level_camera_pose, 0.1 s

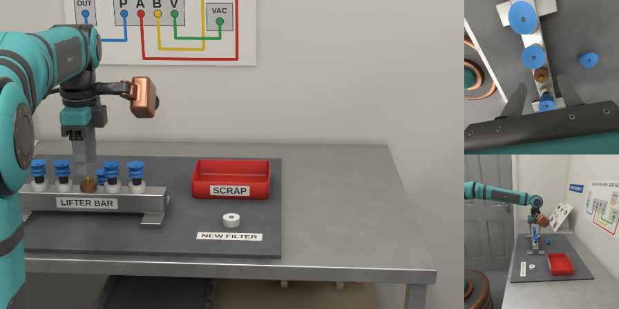R -284 498 1180, 0 100 0, 7 0 100, 55. Camera 616, 0 38 93, 100 1 0
R429624545500600500507500600055

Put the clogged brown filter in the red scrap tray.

R429626545500600500507500600055
